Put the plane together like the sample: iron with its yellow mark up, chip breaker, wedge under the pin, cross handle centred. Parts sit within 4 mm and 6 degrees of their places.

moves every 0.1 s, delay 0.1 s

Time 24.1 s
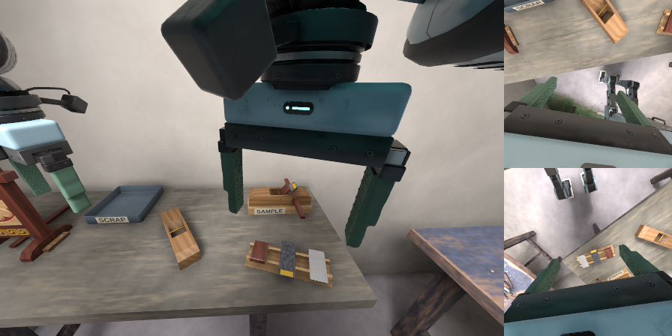C526 R511534283501600500407501536110e578501253 L420544305500600500593500464110e371501247

hold
B500502504
B499506514
B497512529
B495519543
B493524554
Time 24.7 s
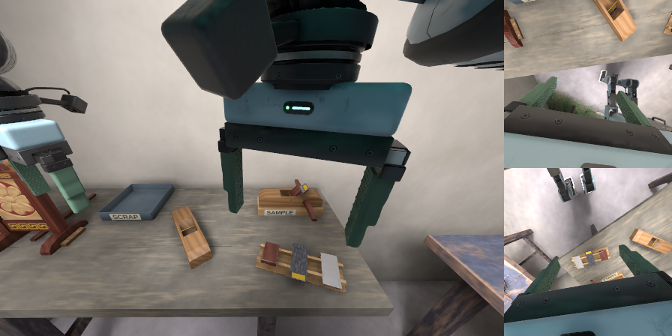C526 R511534283500600500407500536110e577501253 L420544305500600500593500464110e370501246

B492528563
B491531570
B491532573
B491532574
B491530571
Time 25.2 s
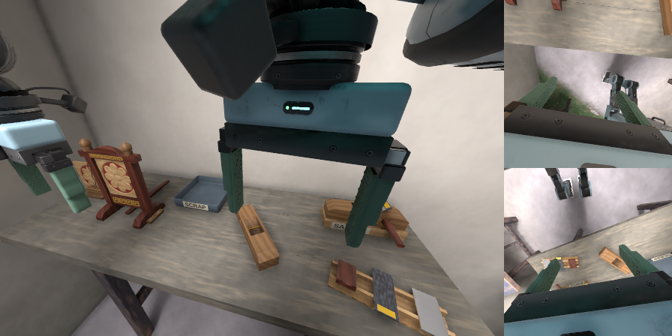C526 R511534283501600500407501536110e578501253 L420544305500600500593500464110e371501246

B491528566
B493525557
B495520546
B496514533
B498508519
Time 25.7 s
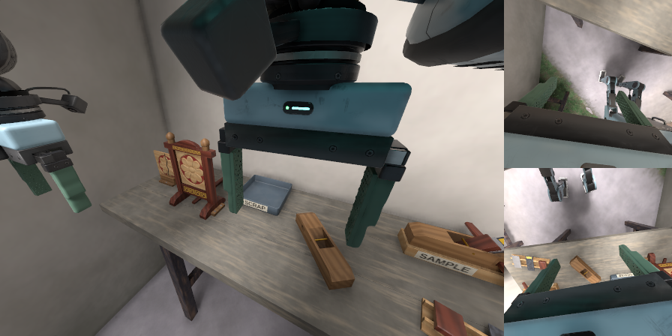C526 R511534283501600500407501536110e580501252 L420544305500600500593500464110e373501248

hold
hold
hold
hold
hold
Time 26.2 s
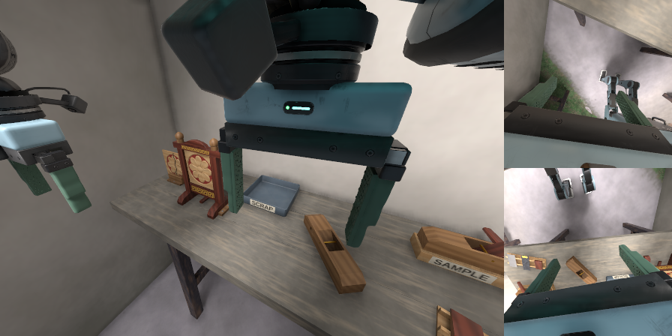C526 R511534283501600500407501536110e578501253 L420544305500600500593500464110e371501247

hold
hold
R510509505501501500460
R521518511502502499460
R531527516502503499460
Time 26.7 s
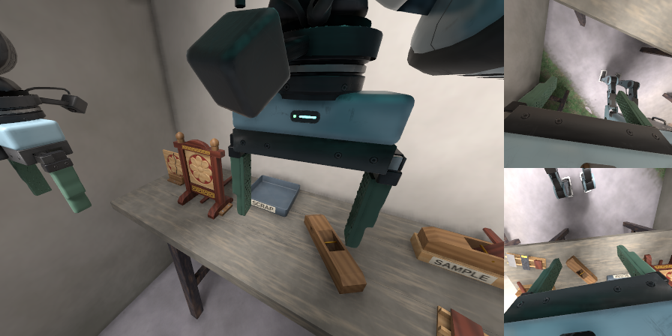C526 R514537285501600501407501537096e580502253 L420544305500600500593500464110e371501247

R537531518503504499473
R541534518504505499500
R542534517504505498500e532518492
R542534514503504498500e530517490
R542533511503504498500
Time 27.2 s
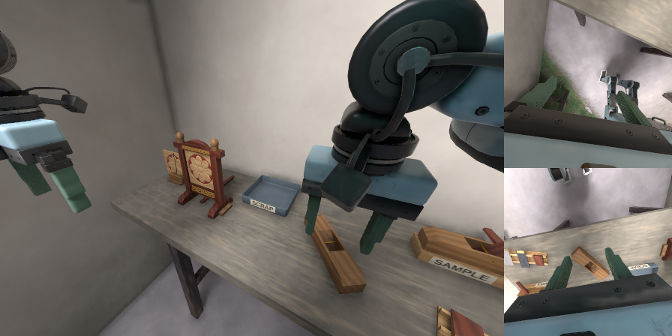C526 R534554294504600506410501544062e595512252 L420544305500600500593500464110e371501247

R544533508504505498500
R545533506504505498500
R546532502504505497500
R545531498504506497500e529515476
R546530493504506497500
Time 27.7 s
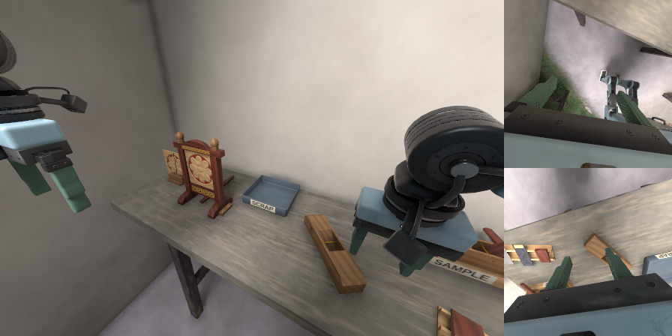C526 R558572297508599513414501552062e612523244 L420544305500600500593500464110e371501247

R546528490504506497500
R546527486504505497500
R545525482504505497500
R545524477504506497500e524515458
R544522473504506497500e521515455
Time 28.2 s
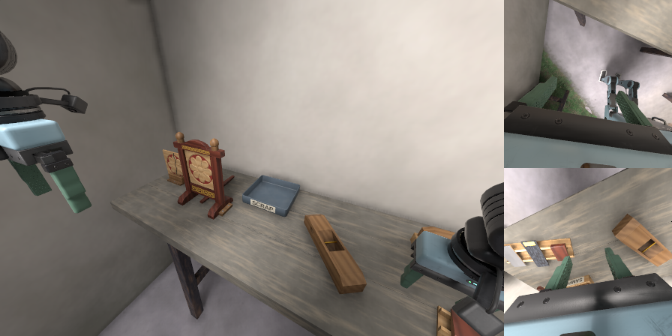C526 R583587290515597519420500560062e628532227 L420544305500600500593500464110e371501247

R542520469503505497500e519515451
R540518466503505497500e515516449
R539515465503505497500e511515447
R536513464503505497500
R529510469502504497500
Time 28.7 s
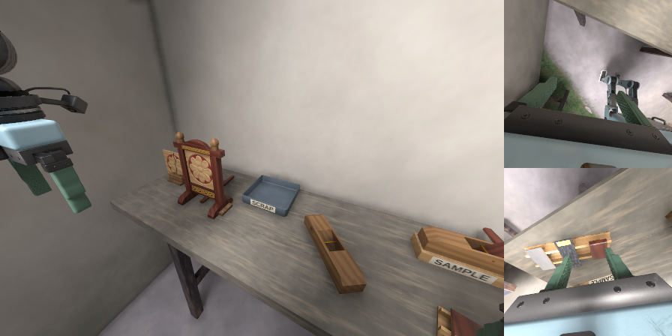C526 R605597273522595524426500568062e637541200 L420544305500600500593500464110e371501247

R521507476502503498500
R511504488501502499500
hold
R500500500
hold
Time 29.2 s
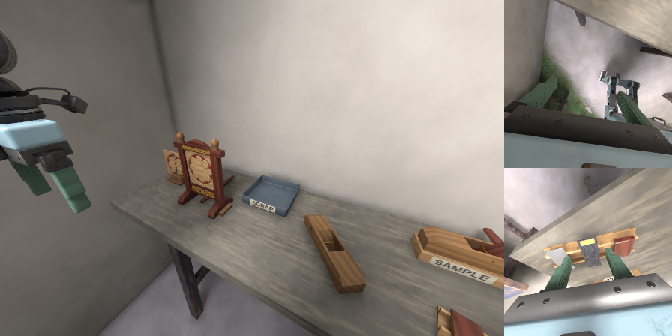C526 R613600264525594525429500570062e638545184 L420544305500600500593500464110e371501247

R500501500
R501510502
R502519503
R502522504
R502522503
R502519502
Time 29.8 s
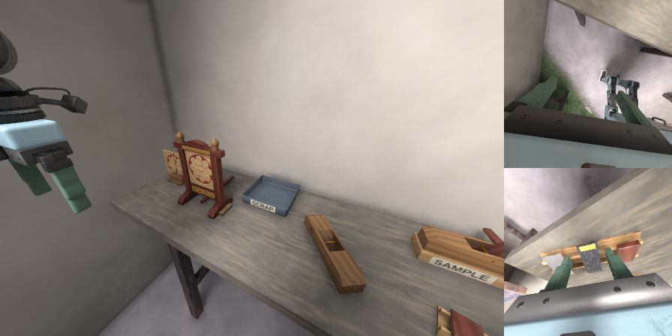C526 R613606265525594525429500571062e638547186 L420544305500600500593500464110e371501247

R501515501
R501508501
hold
hold
hold
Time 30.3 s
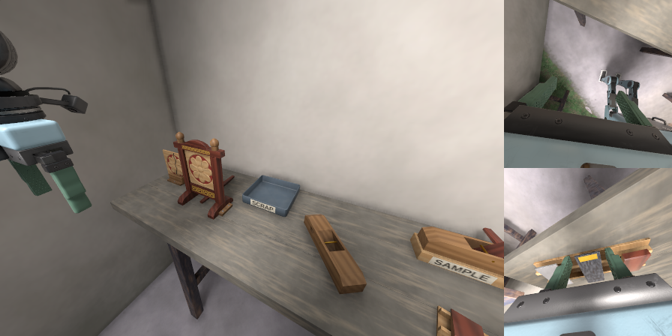C526 R614613266525594525429500570062e639549187 L420544305500600500593500464110e371501247

R500500500500500500460
R500500500500500500460
R500500500500500500460
R500500500500500500460
R500500500500500500490
R500500500500500500490
R499493501500500500490
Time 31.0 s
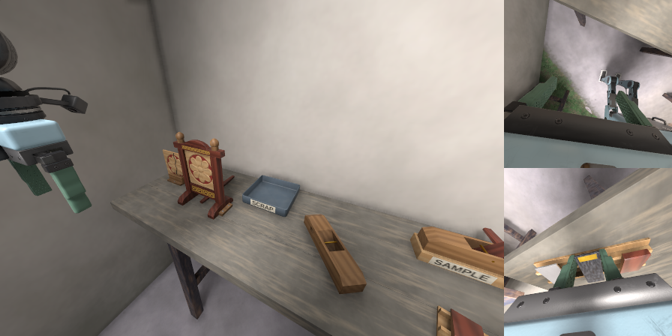C526 R614613266525594525429500570043e639549187 L420544305500600500593500464110e371501247

R498482502500501500500
R493477512499507502500e500488519 Le500500499
R484480527497517506500e498483546
R476485540496524509500e493483564
R472488545496527510500
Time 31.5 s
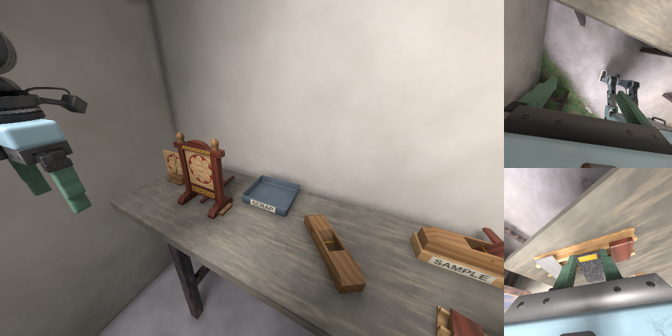C526 R611605272524595520438499579042e638544196 L420544305500600500593500464110e371501247

R472489545498528510500
R472489546499529510500
R472489546500530511500
R471489547502530511500
R472489548503530511500e478497539
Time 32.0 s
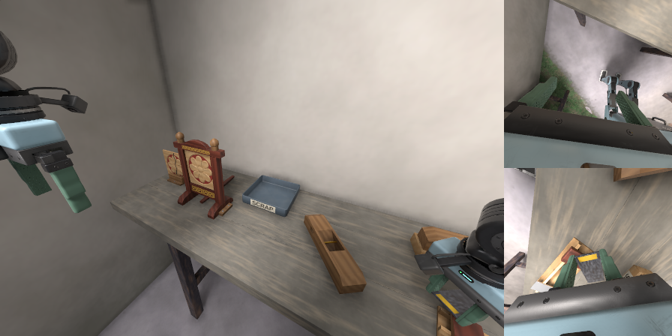C526 R595599296511599505488497599042e629540227 L420544305500600500593500464110e371500247

R472489548504531511500e477497535
R471488548506531510500e476497532
R471488548507531509500e475498530
R471487549508532509500
R472489548509532508500
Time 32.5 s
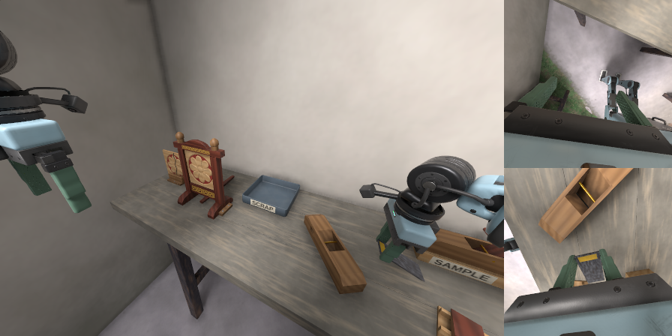C526 R579593322496599511546492589042e615538247 L420544305500600500593500464110e371500246

R472488548510532506500
R472488548511531505500
R472487548511531504500
R472488547512532502500
R476489542511529501500
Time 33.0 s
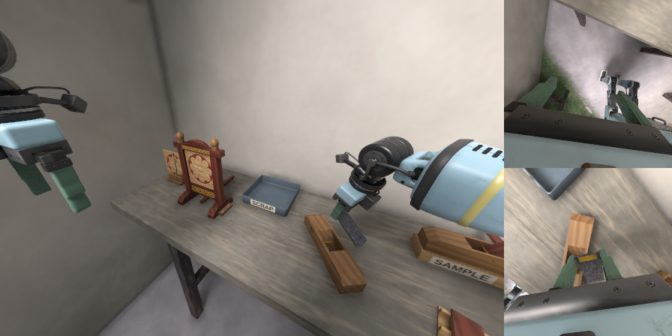C526 R562586350498594533591488540042e592537263 L420544305500600500593500464110e371500246

R481491533508522500500
R489493521506514500500
R496497509503506499500
hold
hold
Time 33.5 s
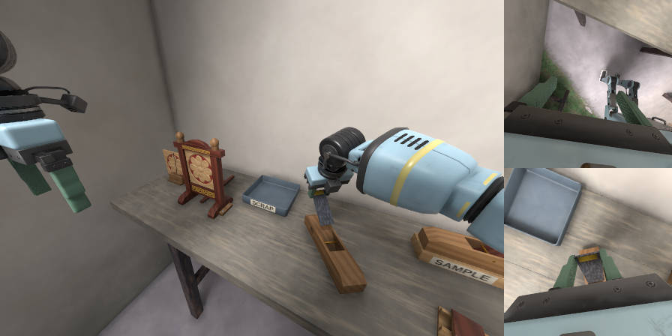C526 R554583363508590542598486510042e580536268 L420544305500600500593500464110e371500246

hold
hold
R501507501
R501513502499500499500
R500515499
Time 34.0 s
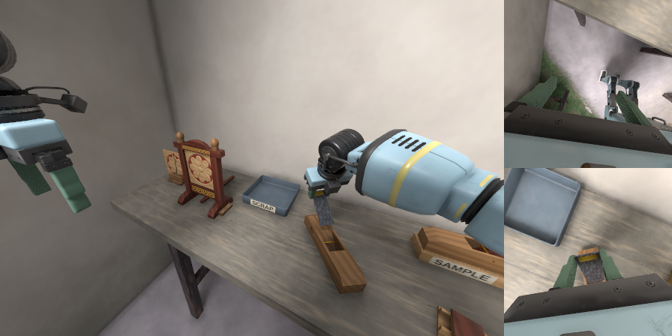C526 R555585363509590542598486511042e580537268 L420544305500600500593500464110e371500247

R499511495
R501507494
R500505495
R499503496
R498503497499501501500
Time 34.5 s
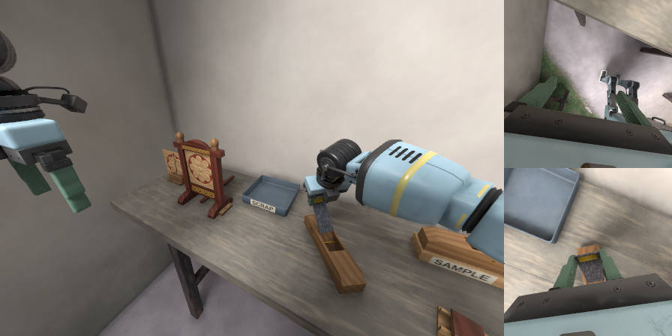C526 R554590361509590542598485511042e582539268 L420544305500600500593500464110e371500246

R501503496499501504500
R503504495499500506500
R506505495499500508500
R506506494499500508500
R505509491500500505500
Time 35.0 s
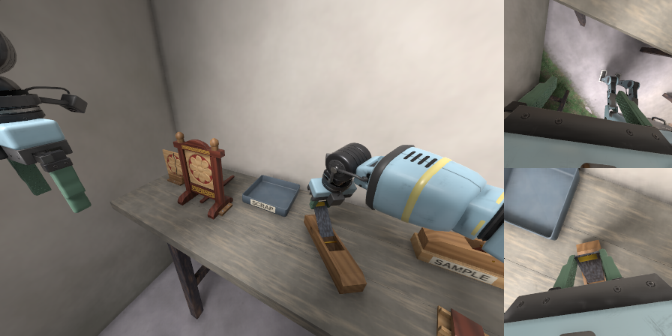C526 R556592359501592540599495510043e586541267 L420544305500600500593500464110e371500246

R503512489500500503500
R503514488
R502513489e511501494
R502512490
R501509492
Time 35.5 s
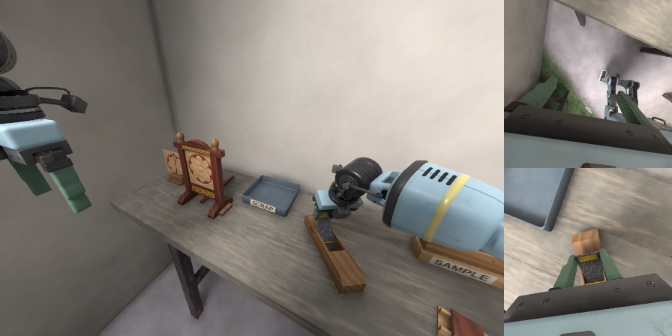C526 R557599353497592540599499510042e595544263 L420544305500600500593500464110e371501246

R501506495
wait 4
R501499500
hold
hold
hold
R501500500500499500520
hold
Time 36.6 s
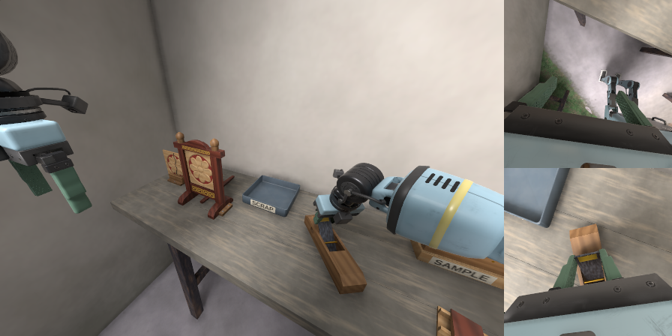C526 R558601351496592540599499510042e597544262 L420545305500600500593500464110e371501247

hold
hold
R499494499
R499482496
R503474491499498500500
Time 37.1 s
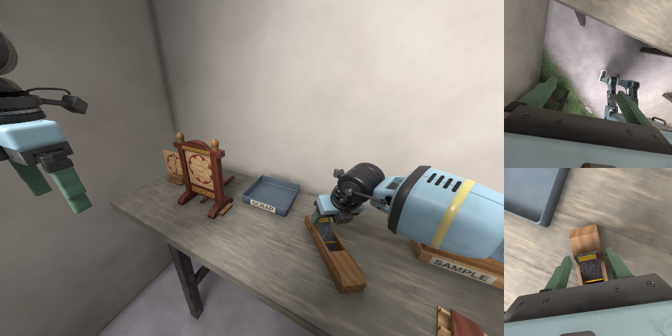C526 R558599351496592540599499511062e597543261 L420545305500600500593500464110e371501247

R508472483498493499500
R516480473495485498500
R525492462492475498500
R531502456490469497500
R533506453490468495500
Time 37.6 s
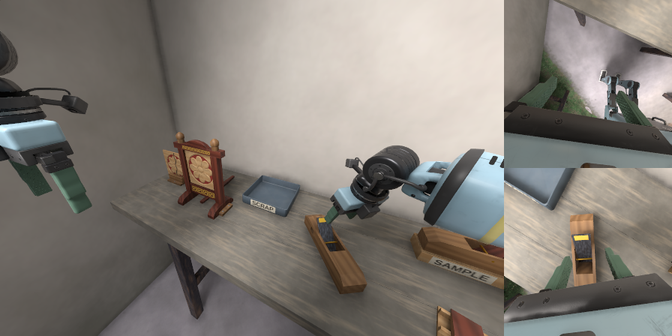C526 R564589340491594532595499532063e607539254 L420545305500600500593500464110e371501247

R532507452490468494500
R533507452491467493500
R533507452492467492500e522498473
R534507451493468490500e520497471
R534506451494468490500e520499469
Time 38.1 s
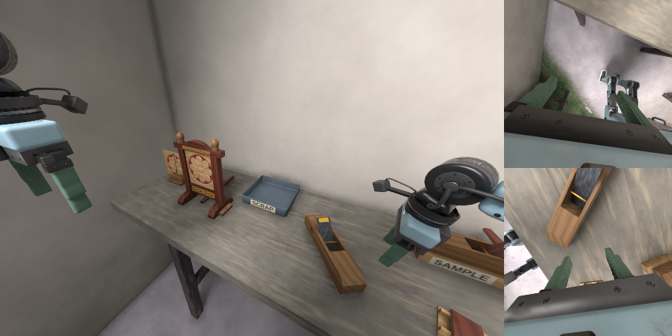C526 R582592315490599510560499580063e621540240 L420545305500600500593500464110e371501247

R534507451495468490500e520500465
R533507452496469489500e519499462
R533507452497470488500
R532506453499470489500
R532506454500471490500
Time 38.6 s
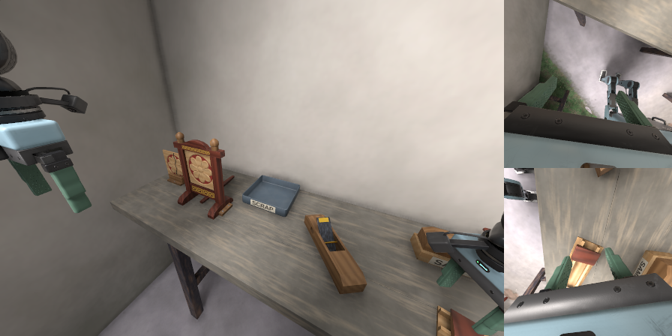C526 R600595289507600501505499600063e632540220 L420544305500600500593500464110e371501247

R532505454501472490500
R532505455502472490500
R531506456503472490500
R530506456504473491500
R526505460504476492500
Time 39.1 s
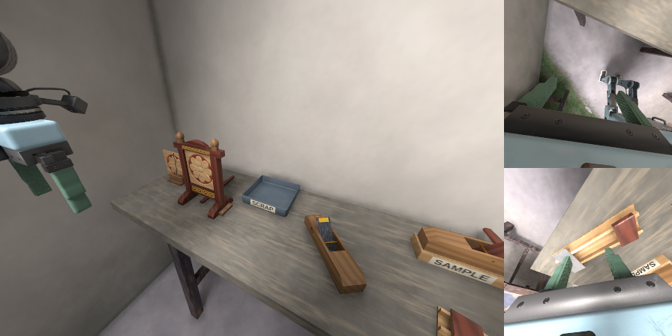C526 R618598264522597513453499588062e638545187 L420544305500600500593500464110e371501247

R521503469503481494500
R514502481501488496500
R506501492500495498500
hold
hold
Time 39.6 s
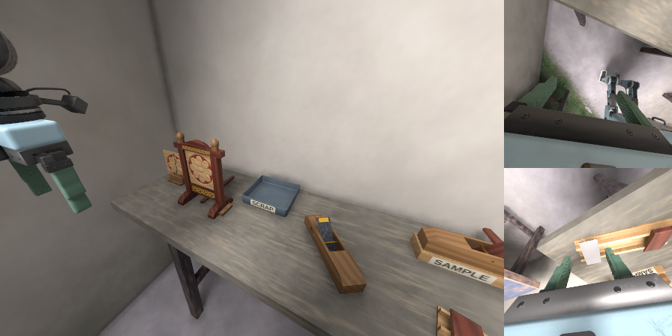C526 R627600251525594524429500570062e634551163 L420544305500600500593500464110e371501247

hold
R500510502
R500519503500499500500
R500523503
R501523503
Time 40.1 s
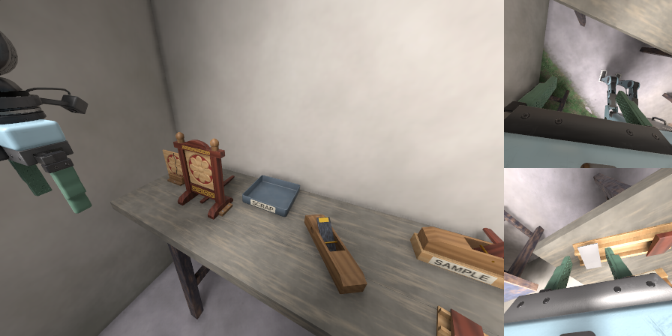C526 R627605251525594524428501570062e634551163 L420544305500600500593500464110e371501247

R502519502
R501515501
R500508501
hold
hold
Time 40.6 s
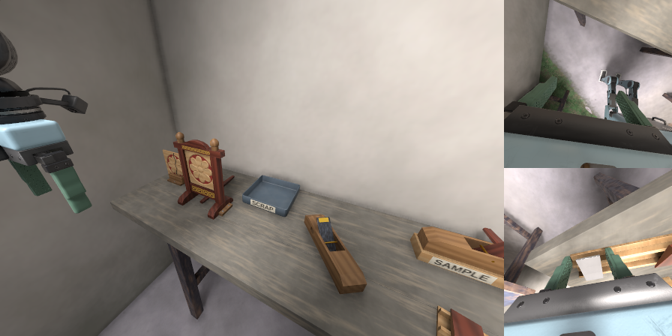C526 R628613252525594525428501570062e635551165 L420544305500600500593500464110e371501247

R500500500500500500460
R500500500500500500460
R500500500500500500460
R500500500500500500460
R500498500500500500490
R499488501500501501490
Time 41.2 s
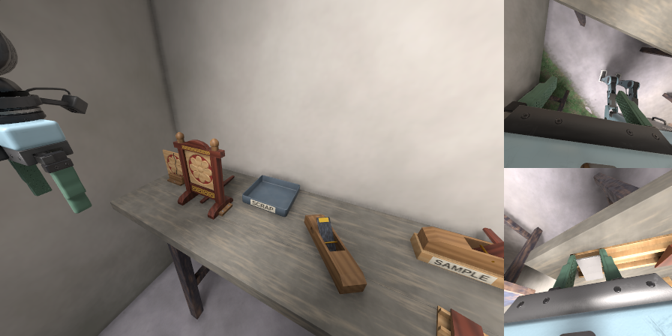C526 R628613252525594525428501570042e635551165 L420544305500600500593500464110e371501247

R497478505500503501490
R487477519498511504500
R477481534496519507500e513486559 Le500500499
R472486543495524509500e510482571
R471487545496525510500e502482570
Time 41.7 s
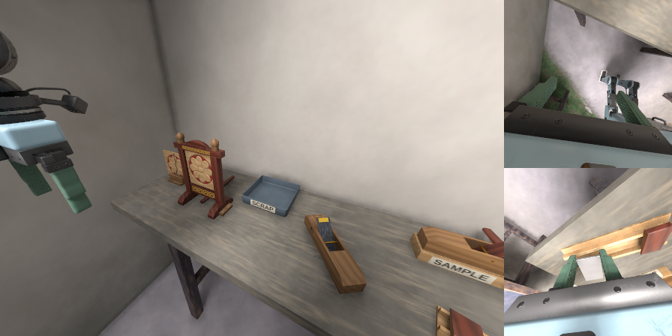C526 R622604260522596518440499580042e638548178 L420544305500600500593500464110e371501247

R468489545497526511500e497486564
R468488545499526511500e492489558
R468489546500527512500e489492552
R468489547501527512500e486492548
R468489547503527512500
